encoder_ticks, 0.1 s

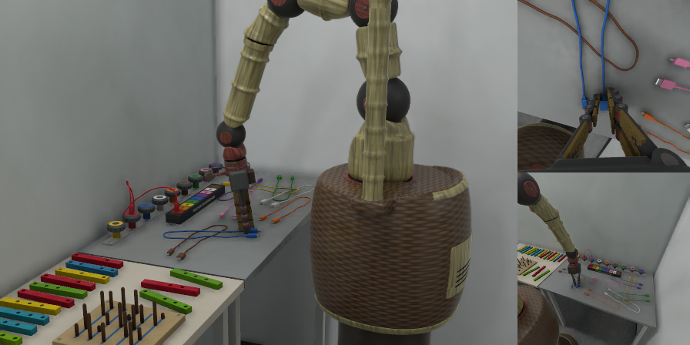R joints -1 9 65 86 -12 27 156, 444 -17 22, -11 -10 -99, 60 -80 1, 16. Torso joints 298. Base. Camera -596 1581 734, 51 -81 -28, -85 -53 0
2034,2149,2786,3031,1908,2351,3818,16,298,0,0,2048

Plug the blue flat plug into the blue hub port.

2034,2153,2785,3030,1913,2352,3812,0,298,0,0,2048
